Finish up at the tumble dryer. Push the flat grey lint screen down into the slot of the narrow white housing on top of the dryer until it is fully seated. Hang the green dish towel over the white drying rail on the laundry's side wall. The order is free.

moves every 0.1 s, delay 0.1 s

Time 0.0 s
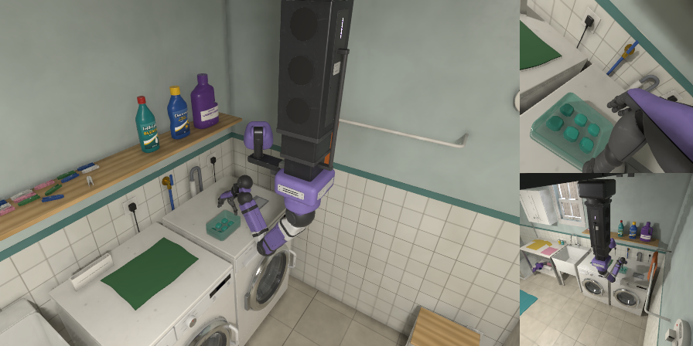C531 R456762592500600500418500558093t515490622i521603619m504605623r487605619l472601598e508773533

hold
R500498500
R500493500e500493500
R500486500e501485499
R500480500e500479500
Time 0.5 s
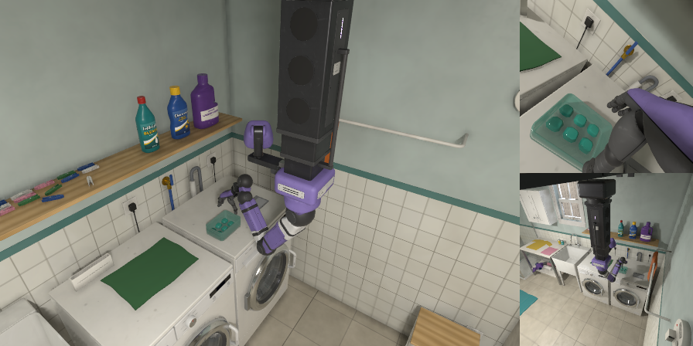C531 R456759592500600500418500558093t515490622i521603619m504605623r487605619l472601598e507772533

R500475500e499477502
R500473500e498476503
R500476500e499478501
R500480500e500480500
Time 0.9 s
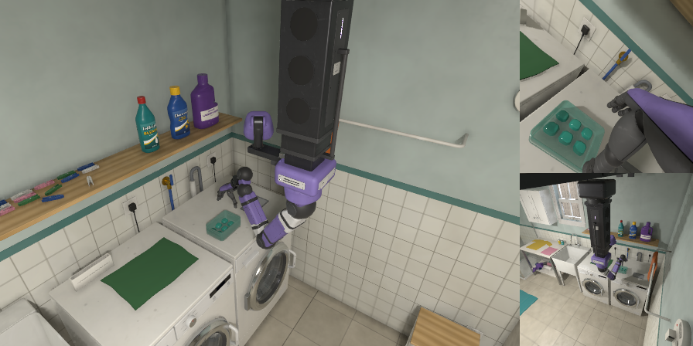C531 R456749592501600500419500558093t515490622i521603619m504605623r487605619l472601598e507762534

R500481500e500480500
R500480500e500480500
R500479500e500479500
R500479500e500479500
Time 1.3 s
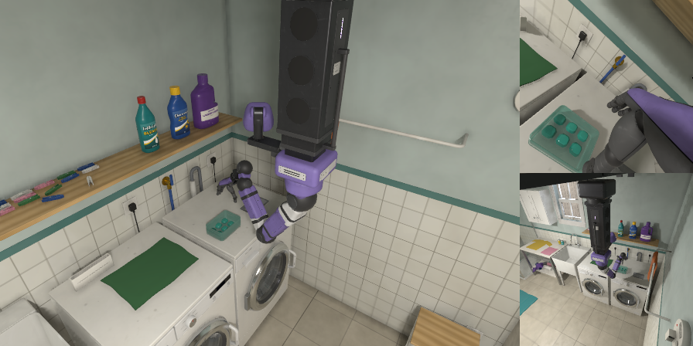C531 R456740592501600500419500558093t515490622i521603619m504605623r487605619l472601598e507753534

R500480500e500479500
R500481500e500480500
R500482500e501481499
R500487500e502483497
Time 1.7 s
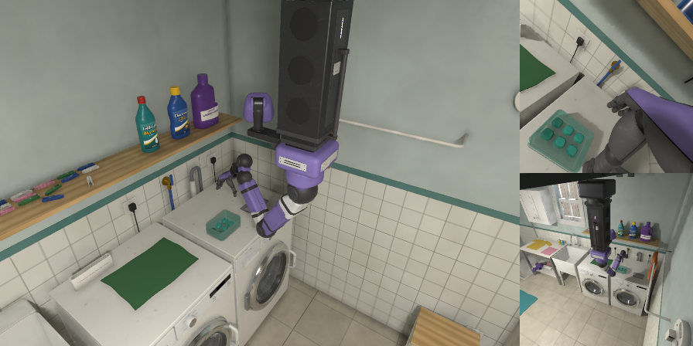C531 R456731592501600500418500558093t515490622i521603619m504605623r487605619l472601598e507744534

Re502491497
hold
hold
hold
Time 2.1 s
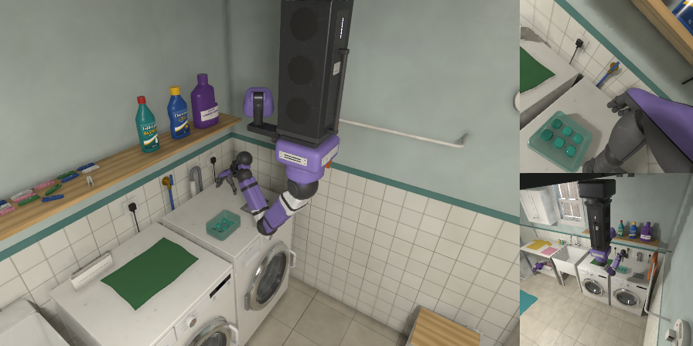C531 R456729592501600500418500558093t515490622i521603619m504605623r487605619l472601598e508740533

hold
hold
Rt500497499i500504498m500502499
Rt500488497i500514493m500509496r500505498l500502499
Rt500480491i500520487m500517490r500510495l499507495
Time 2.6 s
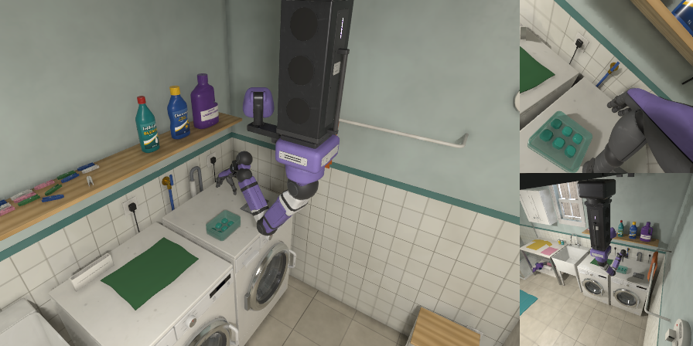C531 R456729592500600500418500558093t515490622i521604619m504606623r487605619l472601598e508740533

Rt499479487i500523482m500522484r500521486l498514488
Rt499485487i500513488m500514487r500519486l497519481
Rt500492491i500506492m500509491r500514487l498513486
Rt501497495m500505495
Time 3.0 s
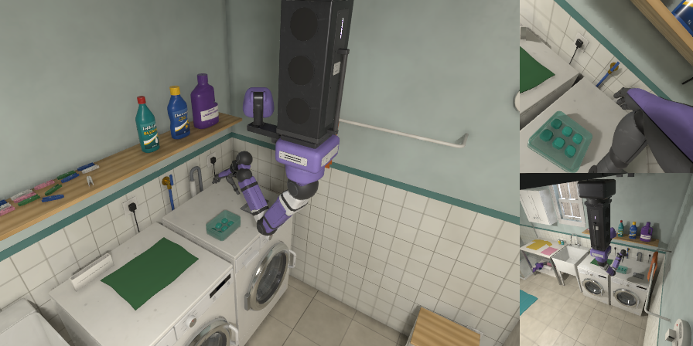C531 R456729592501600500418500558093t514466610i521629602m504627608r487625607l470616587e508740533

Rm500503497r500504495l499503495
Rr500502498
R501500502
R502501508501501499500l500500501
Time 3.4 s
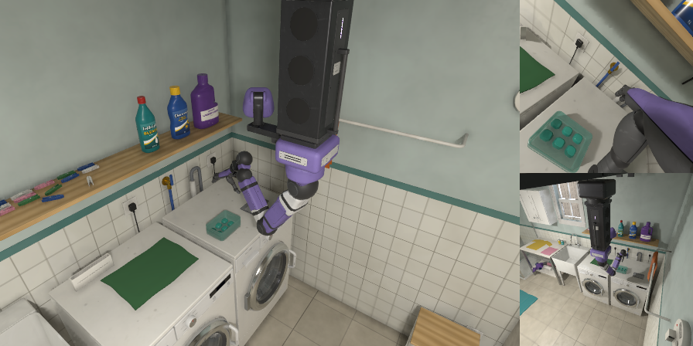C531 R456729592500600500418500558093t515463605i521630599m504632603r487632600l468623577e508740533

R505504516503503497500l501499502
R507506524504505496500l500500501
R510508532505506495500l500501499
R513509539506506494500
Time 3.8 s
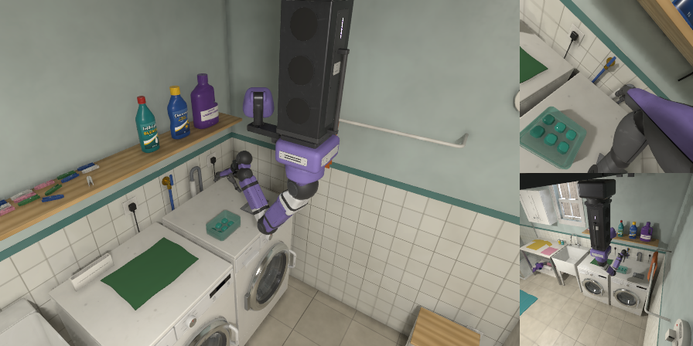C531 R459731598504600504421501561093t515463605i521630599m504632603r487632599l468623578e508740535

R515511544507506494500
R517513548508506494500
R519516549509505494500
R520518549508504495500
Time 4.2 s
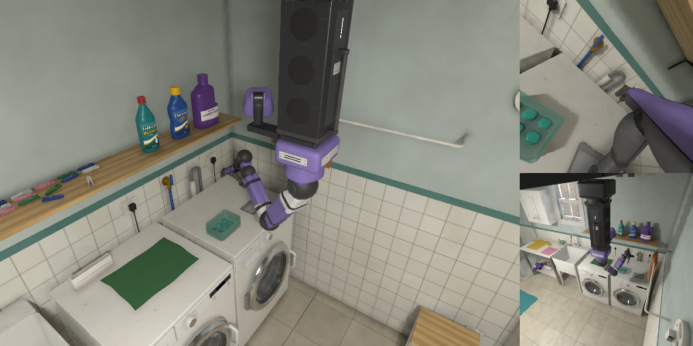C531 R465735617514598512427502568093t515463605i521630599m504632603r487632599l468624576e511738540

R520521548507502496500
R520524545506500498500
R519526539505498500500e518496513
R518528532503497502500
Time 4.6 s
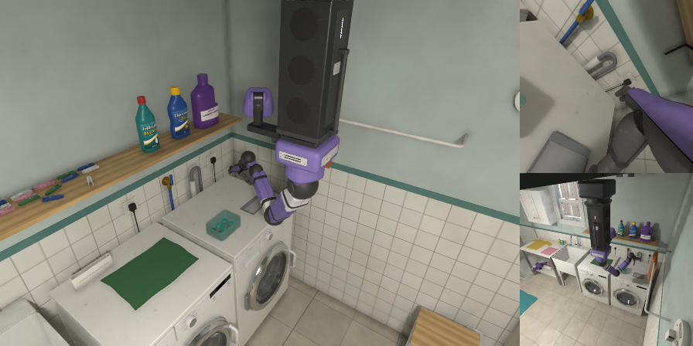C531 R474744638521596521429500571093t515463605i521630599m504632603r487632599l468624576e517736546

R518530525500496504500
R515532516498494506500
R515529510497494507500
R514528502495494508500
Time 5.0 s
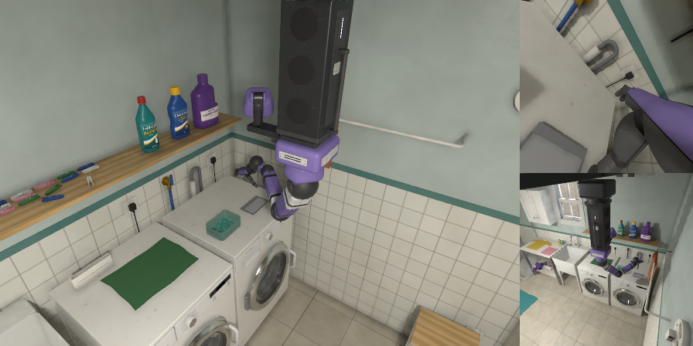C531 R482757649515596523425496566093t515463605i521630599m504632603r487632599l468624576e525734552

R512525497494494509500
R511521494493495509500
R509517491493496509500
R508513491493496507500
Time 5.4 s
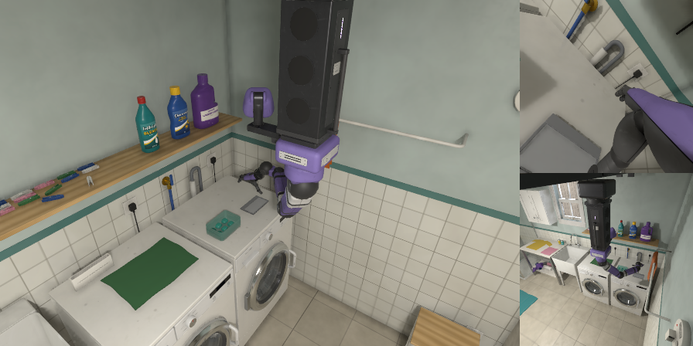C531 R487768648502599515420492560093t515463605i521630599m504632603r487632599l468624576e533732555

R506510491494497506500
R504505494496498504500
R502503496498499502500
R501501499499500501500
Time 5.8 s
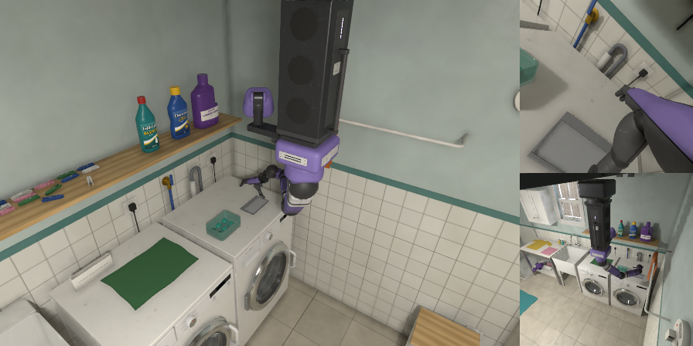C531 R489772644492599507419490557093t515463605i521630599m504632603r487632600l468624576e537731557

hold
hold
R500501500t500501501i500500501m500499501r500499501l500499501
R500506499500500499500t500508506i500491508m500491508r500491508l503493509
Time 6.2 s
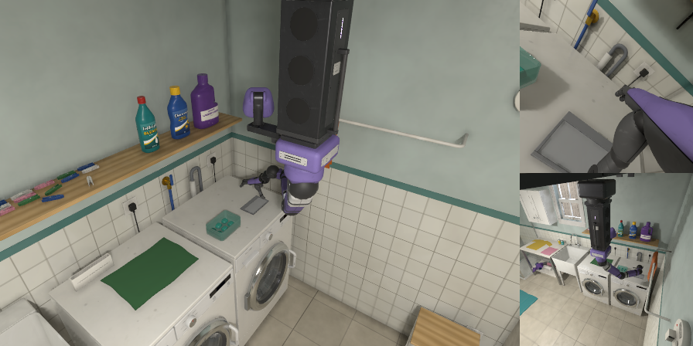C531 R489773644491599506419490557093t515463605i521630599m504632603r487632600l468624576e537731557

R499514498499500498500t500511509i500488510m500488510r500488510l503491511
R499522496498500498500t500512509i500488510m500488510r500488510
R500528495498500497500t500507506i500501500m500501500r500496504
R500530494498500496500t501506503i500498501m500499500r500496503l501496504
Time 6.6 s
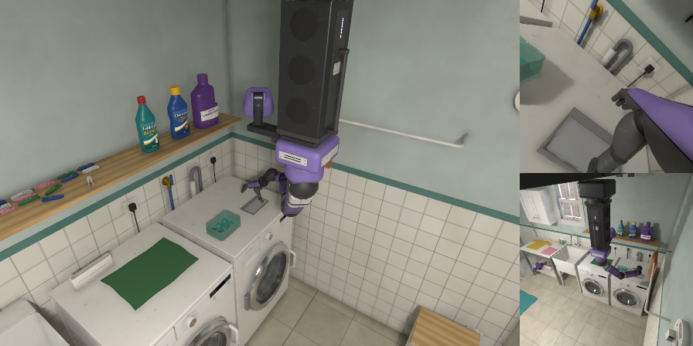C531 R489780642494600504418493557093t515475614i521618609m504620614r487620610l471615587e536732556

R499528495498500497500t500499500i500496503m500496503r500497502l501497503
R500523497499500498500t500500499i500495504m500495504
R500518498t500500499i500497503m500496503l500499501
R500513499t500502500
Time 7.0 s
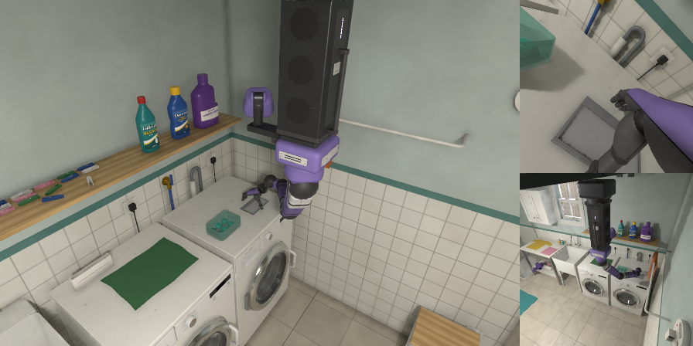C531 R489791640498600501418498557093t515477616i521616612m504617615r487617613l472612590e535733554

R500508500t500505502i500495502m500497501
R500504501t500501500i500499500m500500501
hold
R500502499i500502499m500501500
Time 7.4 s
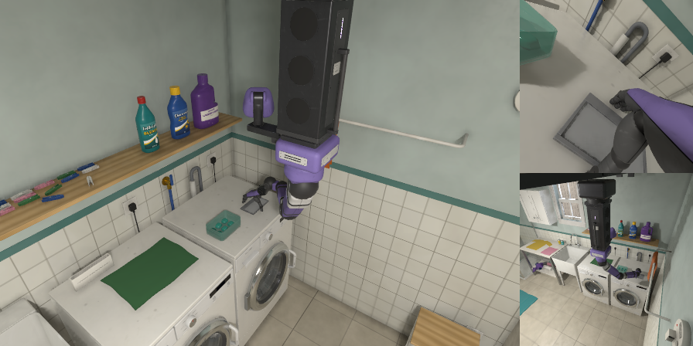C531 R489794641499600501418498558093t516478616i521613613m504616617r487616613l472612591e534734553

hold
Rt494503501i500497502r499497502
Rt494504502r499491504
Rt495507503i501497502r500491504
Ri501497502r500491503
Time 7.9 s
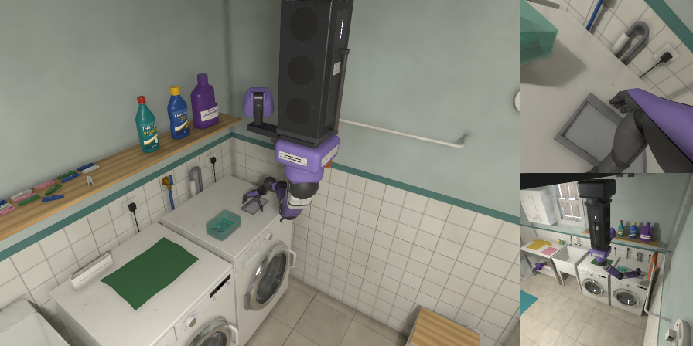C531 R489794641499600501418499558093t514478616i521611614m504616617r487611616l472612591e534734553

Rt496507503i500497502r501491503
Ri500497502r501492502
Ri500496502r500493501
Rr500493501
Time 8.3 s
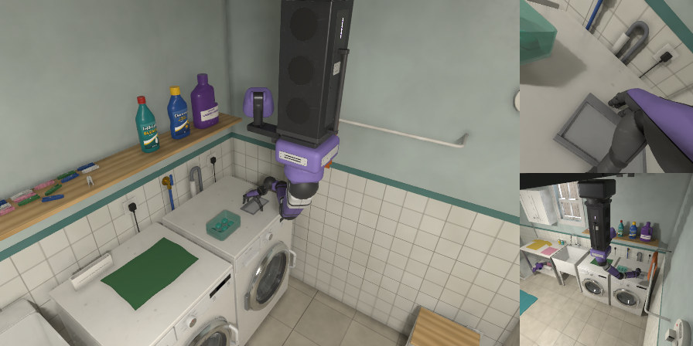C531 R489793641499600501419499558093t514479617i522608617m504616617r488601619l472612591e534734553

Ri500496502r500491501
Ri500496502r500491501
hold
Ri500496502r500496501
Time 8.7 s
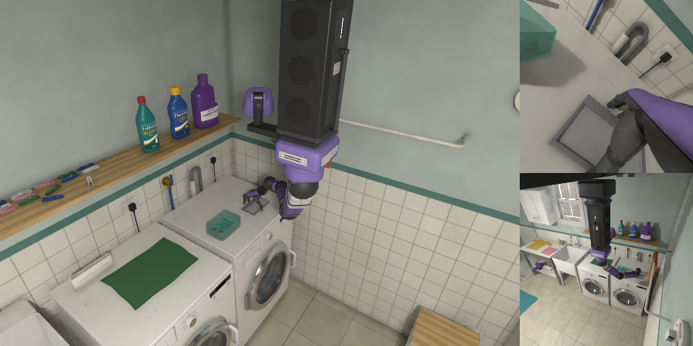C531 R489793641499600501418499558093t513480618i522603619m504616617r487594619l472612591e534734553

Rr500498501
hold
R500502499
R500500499
R500500499
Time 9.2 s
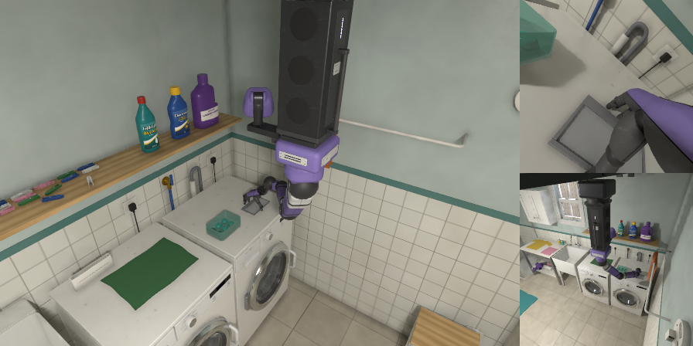C531 R489793641499600501418498558093t513481618i522600620m504616617r487593620l472612591e534734553

Rt497504501i500499500r501506499
Rt495505501r501508498
Rt494506501r501507498
Rt494506501r500501499
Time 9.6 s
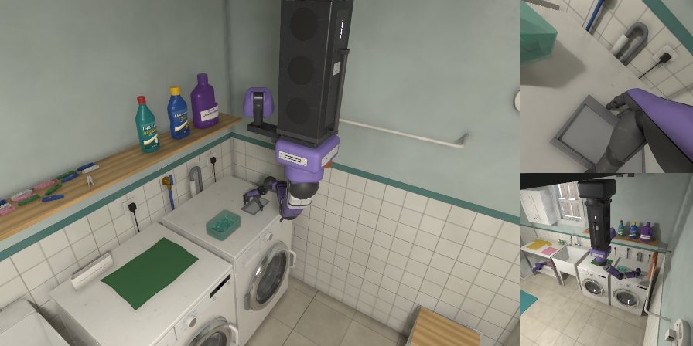C531 R489793641499600501418498558093t511483619i522599620m504616617r488598619l472612591e534734553

Rr500497501
Rr499496501
Rt496504500
hold
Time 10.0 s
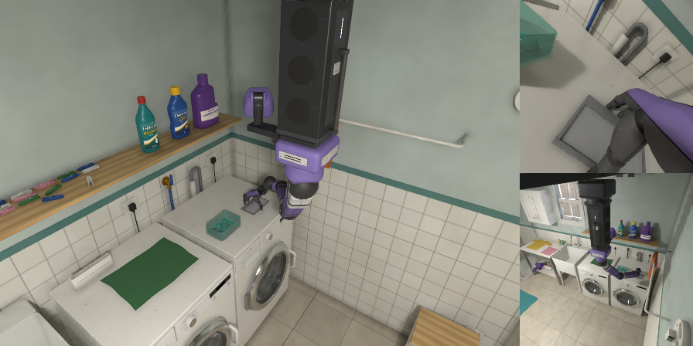C531 R489793641499600501418498558093t508485619i522599620m504616617r488598619l472612591e534734553

R500501500t496504500r500497501
R500500500r500496501
Rr501495501
Rt497504500r501494501
Rt497505500
Rr501493501
Rt497505501
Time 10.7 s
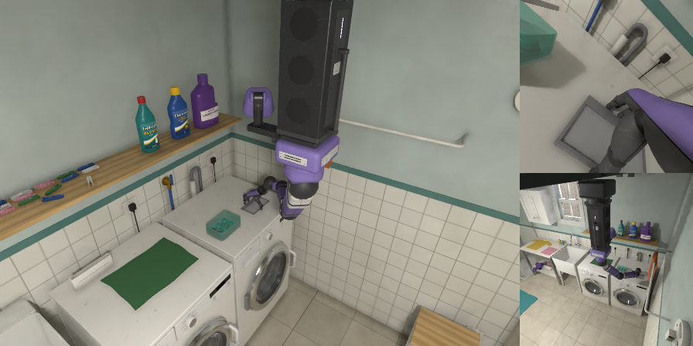C531 R489792641498600501418498558093t506487619i522599620m504616617r488598619l472612591e534734553

hold
R500501500500501500500
R501501503500505500500t497505500r500493501
R502500507500510500500
R503499509501516500500
R504498510501520500500i500499501
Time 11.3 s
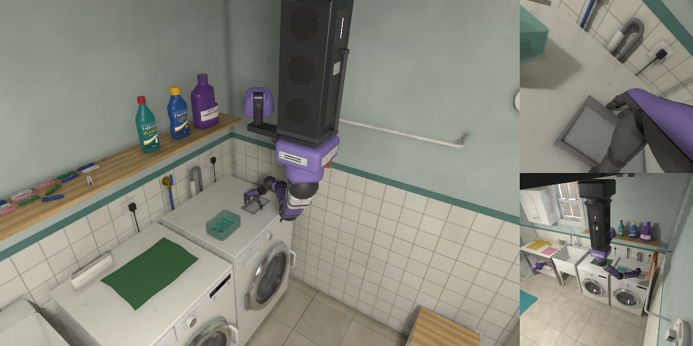C531 R489792642499600501423498564093t505488619i522599620m504616617r487598619l472612591e534735552

R506499509500522501500r500492501
R508499510500522501500t497505500i500498501r501491501
R510501507500521500500i500497501r501491501
R510501505500520499500t498505500
